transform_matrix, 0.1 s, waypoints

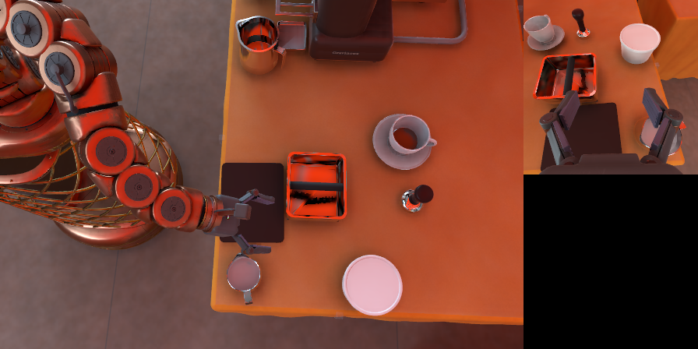R 657 -300 172, 82 -4 -57, -4 -100 1, 88. Camera 647 -432 1024, -1 27 -96, 100 4 0
matrix: 0.568 -0.037 0.822 0.657 -0.013 -0.999 -0.035 -0.300 0.823 0.009 -0.568 0.172; gripper: 0.088

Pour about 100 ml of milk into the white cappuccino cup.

matrix: 0.558 -0.055 0.828 0.582 -0.031 -0.998 -0.045 -0.368 0.829 0.000 -0.559 0.135
